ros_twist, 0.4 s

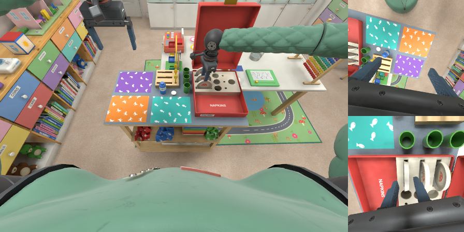R 701 -175 897, 0 0 -100, 98 21 0, 35. L 579 203 1162, 0 0 -100, 0 100 0, 110. Base. Head 0 60. Camera 130 0 1452, 49 0 -87, 0 -100 0

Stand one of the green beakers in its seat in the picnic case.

right_twist: {linear: {x: 0.000, y: 0.043, z: 0.002}, angular: {x: 0.00, y: 0.00, z: 0.67}}
right_gripper: {position: 0.039}
left_twist: {linear: {x: 0.001, y: 0.001, z: 0.000}, angular: {x: 0.00, y: 0.00, z: 0.00}}
left_gripper: {position: 0.110}
cmd_vel: {linear: {x: 0.000, y: 0.000}, angular: {z: 0.000}}
head: {pan: 0.00, tilt: 0.00}
